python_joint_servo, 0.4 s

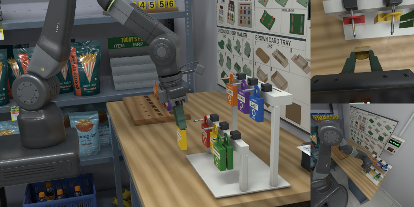R joints 21 32 97 6 42 -25, 476 -216 146, 17 1 -98, 0 -100 -1, 31. Torso joints 525. Base. Camera 200 -1248 504, 19 95 -27, 98 -21 -6
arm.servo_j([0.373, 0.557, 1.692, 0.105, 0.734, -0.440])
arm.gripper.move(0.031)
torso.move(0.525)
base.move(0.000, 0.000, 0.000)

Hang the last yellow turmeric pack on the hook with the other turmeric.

arm.servo_j([0.486, 0.657, 1.531, 0.119, 0.796, -0.549])
arm.gripper.move(0.000)
